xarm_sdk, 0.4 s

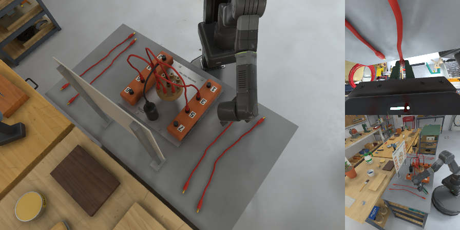R 562 -30 42, -29 65 -70, -91 -41 0, 13. Base. Camera 970 -370 981, -43 -2 -90, 17 98 -10
arm.set_servo_cartesian([562.0, -30.3, 41.8, 179.9, 45.2, -65.6])
arm.set_gripper_position(99)
base.move(0.0, 0.0, 0.0)

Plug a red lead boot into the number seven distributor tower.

arm.set_servo_cartesian([532.1, -45.4, 80.4, 177.2, 36.4, -68.6])
arm.set_gripper_position(4)
